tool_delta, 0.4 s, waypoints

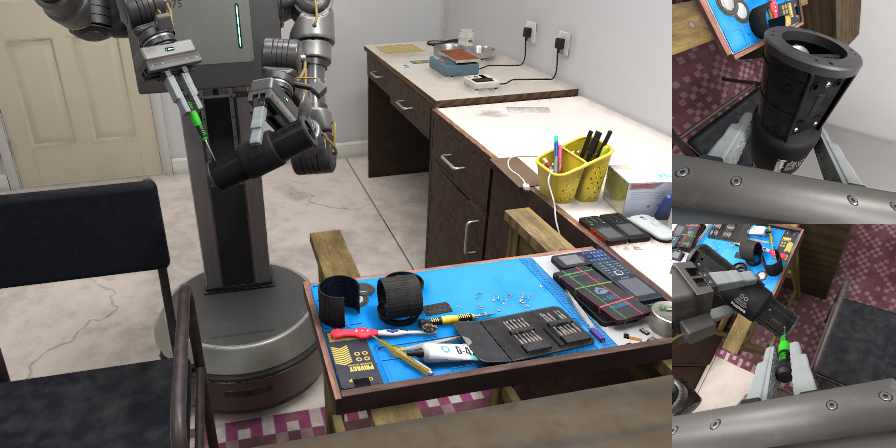R -281 306 1091, 42 81 -41, -71 1 -70, 16. L -138 376 1041, -12 65 -75, -36 -74 -57, 69. Camera 611, -1 46 89, 100 3 0

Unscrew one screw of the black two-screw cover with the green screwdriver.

R500500502500501500484 L500501499500500500481
